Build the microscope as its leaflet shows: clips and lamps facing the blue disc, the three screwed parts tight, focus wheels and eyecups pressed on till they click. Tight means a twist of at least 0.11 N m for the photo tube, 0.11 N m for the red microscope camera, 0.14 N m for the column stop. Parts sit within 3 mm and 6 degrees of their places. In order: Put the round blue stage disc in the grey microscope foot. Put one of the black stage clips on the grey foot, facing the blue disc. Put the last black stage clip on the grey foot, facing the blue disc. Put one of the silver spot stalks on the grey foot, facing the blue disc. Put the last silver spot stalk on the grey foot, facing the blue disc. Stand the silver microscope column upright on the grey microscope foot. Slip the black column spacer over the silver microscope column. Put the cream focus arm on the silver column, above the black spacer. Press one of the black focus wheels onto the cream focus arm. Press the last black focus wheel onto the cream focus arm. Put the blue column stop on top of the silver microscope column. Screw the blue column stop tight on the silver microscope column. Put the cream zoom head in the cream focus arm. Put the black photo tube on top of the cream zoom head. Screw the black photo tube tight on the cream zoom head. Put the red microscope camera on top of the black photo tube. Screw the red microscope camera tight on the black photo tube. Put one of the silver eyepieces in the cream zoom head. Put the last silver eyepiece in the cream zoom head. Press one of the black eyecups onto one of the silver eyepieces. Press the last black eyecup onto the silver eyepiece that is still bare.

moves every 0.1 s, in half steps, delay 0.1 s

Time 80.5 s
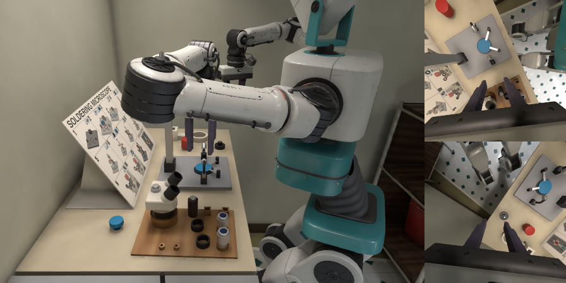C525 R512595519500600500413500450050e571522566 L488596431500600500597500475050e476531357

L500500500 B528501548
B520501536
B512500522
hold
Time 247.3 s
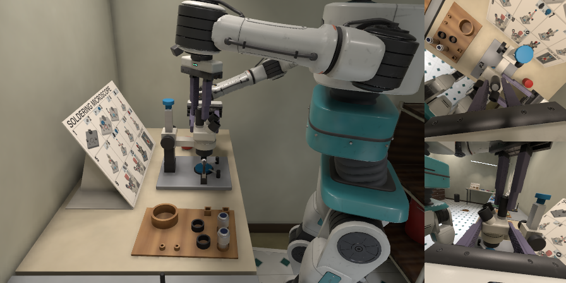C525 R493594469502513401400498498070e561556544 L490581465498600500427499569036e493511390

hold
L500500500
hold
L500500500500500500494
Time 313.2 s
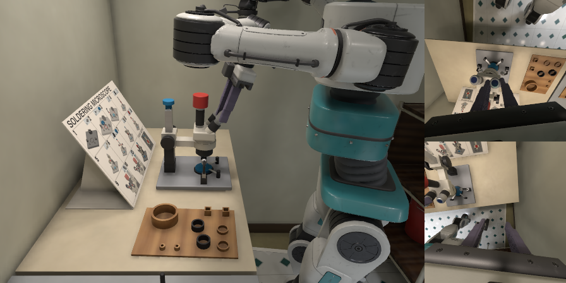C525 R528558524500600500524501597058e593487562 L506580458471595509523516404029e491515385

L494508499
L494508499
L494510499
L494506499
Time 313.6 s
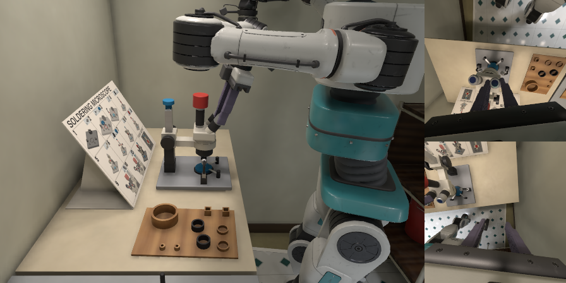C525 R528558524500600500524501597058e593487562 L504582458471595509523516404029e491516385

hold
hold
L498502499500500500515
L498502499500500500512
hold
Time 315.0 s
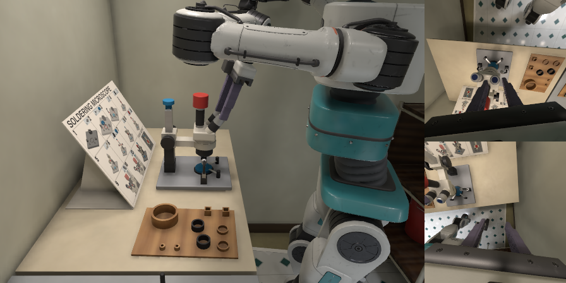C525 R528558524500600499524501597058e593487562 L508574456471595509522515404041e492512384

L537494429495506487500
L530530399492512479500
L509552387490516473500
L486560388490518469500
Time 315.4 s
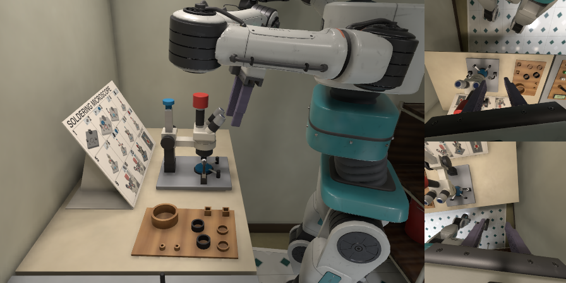C525 R528558524500600499524501597058e593487562 L513577436485599506516509402052e493517364

L472566394491520467500
L462568398491520467500
L454570405493518468500
L449572415495518469500
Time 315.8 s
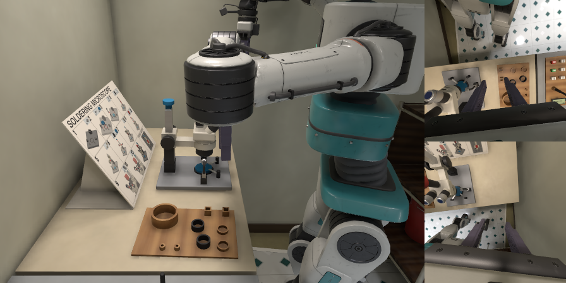C525 R528558524500600499524501597058e593487562 L505592414512599501502501400052e503526338

L443574427495520469500
L441576442496518471500
L448574460498514477500
L456572477498510486500e486524529
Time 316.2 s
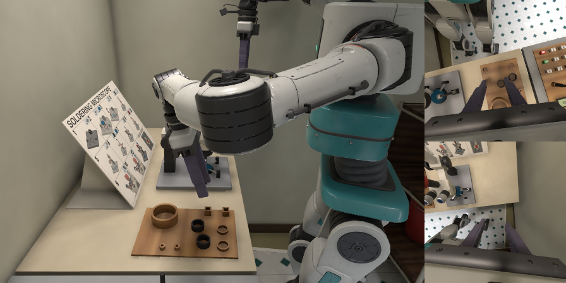C525 R528558524500600500524501597058e593487562 L493609400534594496490500401052e504532337

L469566490499508493500e486518529
L482558496
L496544498
L504532500
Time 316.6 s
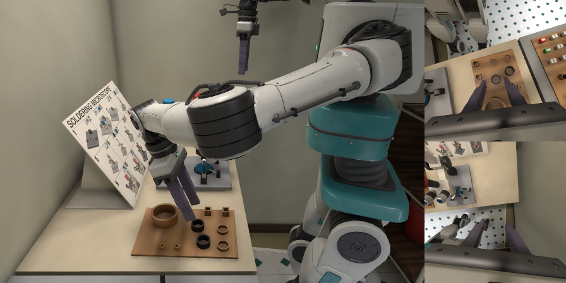C525 R528558524500600500524500597058e593487562 L489622398538592494486500401052e502537342

L504516500
L502504501500500500500
hold
hold
L500500500
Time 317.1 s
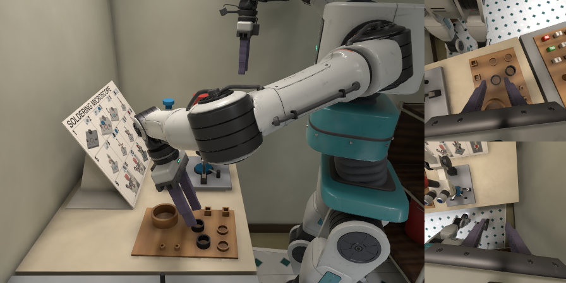C525 R528558524500600500524501597058e593487562 L490624399537593495486500401052e503538342

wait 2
L505516498
L512532497
L512534499
L509526500502502501500
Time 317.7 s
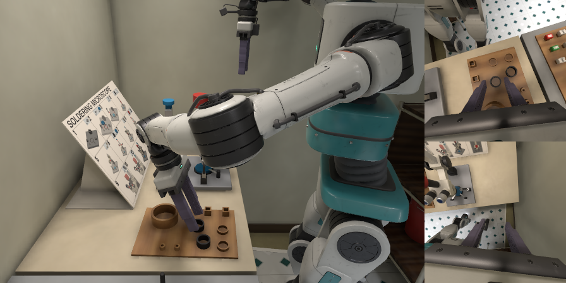C525 R528558524500600500524500597058e593487562 L492629398538593494486500401052e503540342

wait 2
L500500500
L500500500500500500460
L500500500500500500460
L500500500500500500460
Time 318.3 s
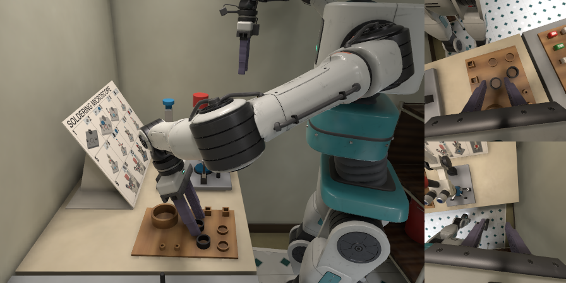C525 R528558524500600500524501597058e593487562 L492631398537593495485500401052e504541342

hold
L500500500500500500460
L500500500500500500490
L500500500500500500490
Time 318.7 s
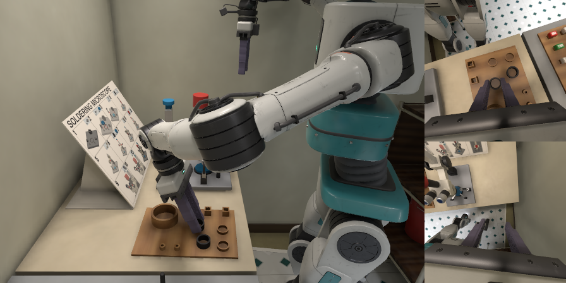C525 R528558524500600500524501597058e593487562 L492631398537593495485500401032e504541342

L500500500500500500490
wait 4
L504474502
L513446510499500502500
L533428529499498506500
L555422548499498511500
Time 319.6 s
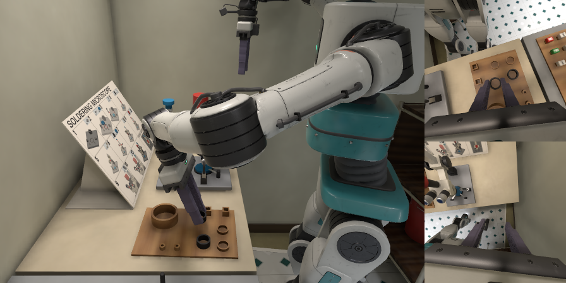C525 R528558524500600500524501597058e593487562 L496621401534594495486500401032e504537340

L565420564499496517500
L569424574499494522500
L565428583502494525500
L557428591502494525500e460474576
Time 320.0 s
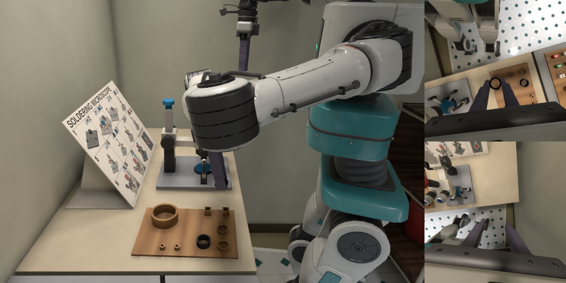C525 R528558524500600500524500597058e593487562 L510604417517598496490497401032e500532345

L548428595502494525500e455464605
L539428600503494526500e462464624
L529428604503492526500e473462633
L518428608503492526500e487448642
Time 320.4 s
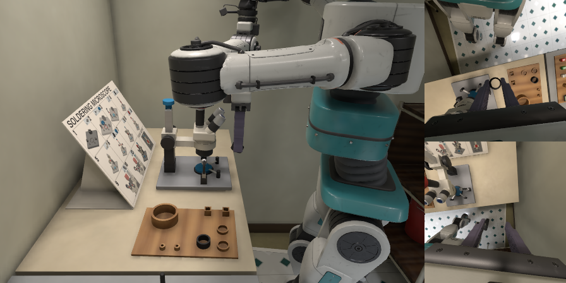C525 R528558524500600500524500597058e593486562 L519587439497600497495497400032e491523372

L505432608503494526500
L494436608504496524500e516430616
L483448598505496518500e523430588
L474462583503498512500e524450566
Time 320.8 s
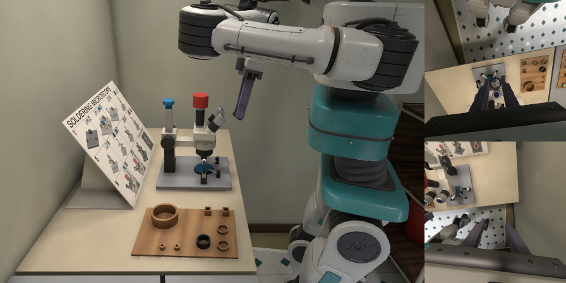C525 R528558524500600500524500597058e593487562 L519574462480598498500498400032e494509399

L465482565503500508500e515484543
L462500548e507504523
L466516526502500501500e501510507
L477522507
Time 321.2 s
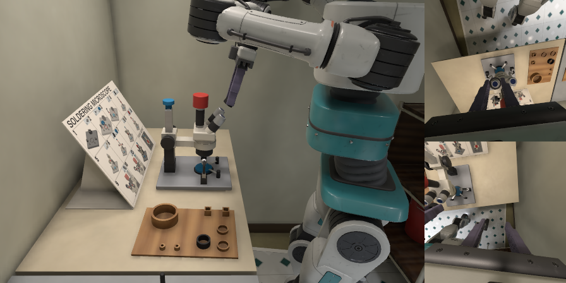C525 R528558524500600500524500597058e593487562 L511573473477597499501499400032e497507406

L487516499
L496506500502500501500
hold
hold
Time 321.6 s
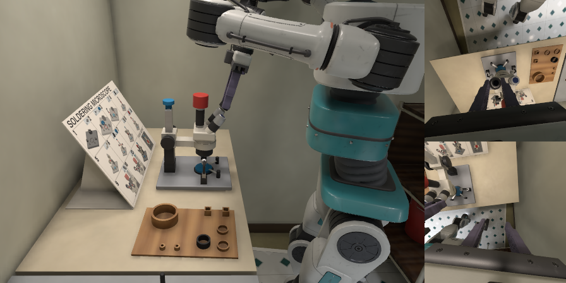C525 R528558524500600500524501597058e593487562 L510575474476597500500500400032e496508405

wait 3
L501500498
L499504497
L497506496
L495508497
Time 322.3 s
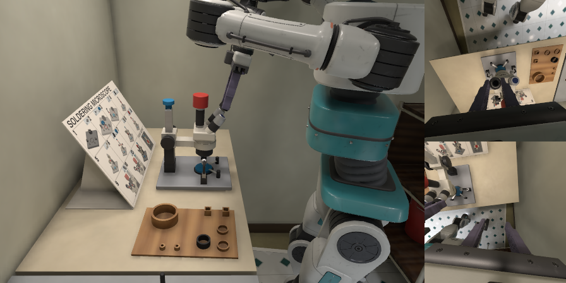C525 R528558524500600500524501597058e593487562 L510575473476597500501500400032e496509404

L494510499
L494510499
L494510499
L494510499
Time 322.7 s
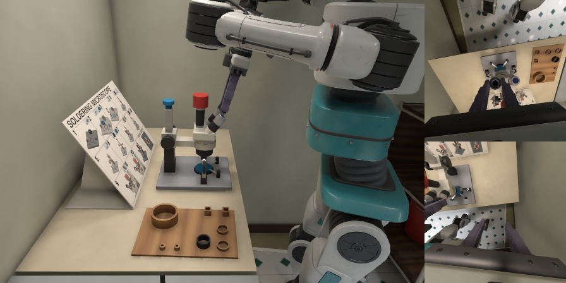C525 R528558524500600500524501597058e593487562 L508577473476597500500500400032e496510404

L496504500
hold
hold
L498502499500500500514
L498502499500500500512
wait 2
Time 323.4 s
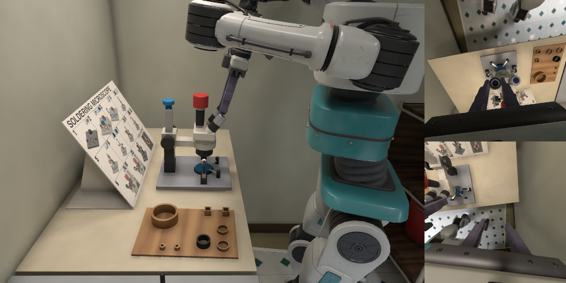C525 R528558524500600500524501597058e593487562 L508578473476597500500500400032e496510403

hold
hold
L500500500
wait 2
L507476499
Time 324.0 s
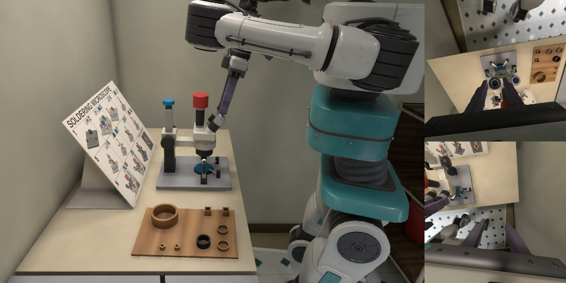C525 R528558524500600500524501597058e593487562 L508578473476597500500500400044e496510403

L516454494
L535458468499500497500
L546478435498500495508
L538506405497502488500
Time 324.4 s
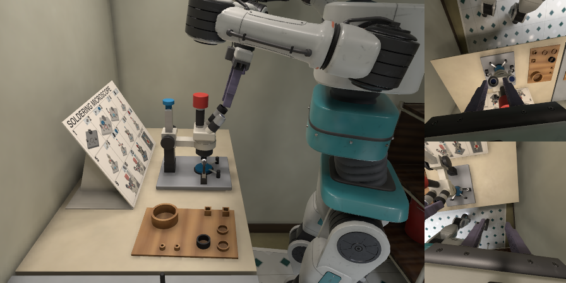C525 R528558524500600499524501597058e593487562 L513570468477597500500500400044e495506399

L521532384496504480500
L506546375496506476500
L494550376497506474500
L485550376496504471500
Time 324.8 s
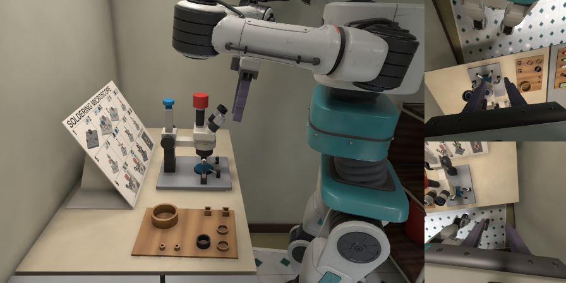C525 R528558524500600499524501597058e593487562 L516577443491600499496499400052e492515371

L477550379495504473500
L473552384497506474500
L469556386497506474500
L463558390497506474500
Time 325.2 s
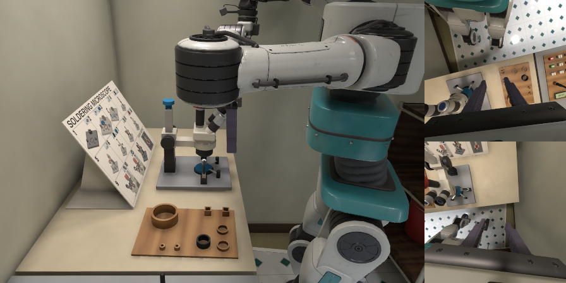C525 R528558524500600499524501597058e593487562 L511589416511599497492498400052e501524340

L457560394497506474500e551512424
L452566405498506477500
L449570421499504479500
L452572438498504486500
